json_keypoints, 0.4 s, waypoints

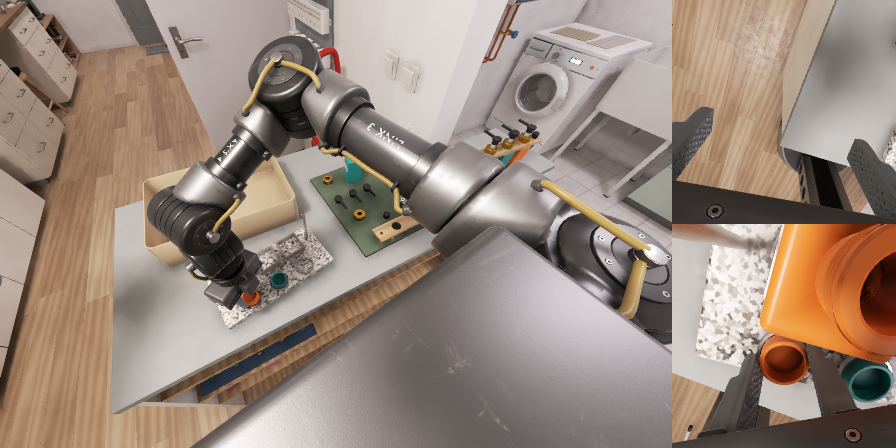R 402 9 49, 0 0 -100, 54 -84 0, 37. L 523 357 268, 0 0 -100, 0 -100 0, 110. Base. Head -34 53. Camera 112 -41 604, 50 -34 -80, -56 -83 0
{"right": {"points": [401.6, 8.7, 168.5, 386.6, 32.5, 48.5, 417.4, -15.3, 48.6]}, "left": {"points": [522.7, 357.2, 387.9, 522.6, 292.2, 267.9, 522.7, 422.2, 267.9]}, "base": [0.0, 0.0, 0.000], "head": [-0.596, 0.922]}

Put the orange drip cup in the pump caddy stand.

{"right": {"points": [401.9, 8.8, 161.6, 388.5, 30.1, 41.6, 416.2, -12.7, 41.7]}, "left": {"points": [522.8, 356.9, 388.0, 522.7, 291.9, 268.0, 522.8, 421.9, 268.0]}}
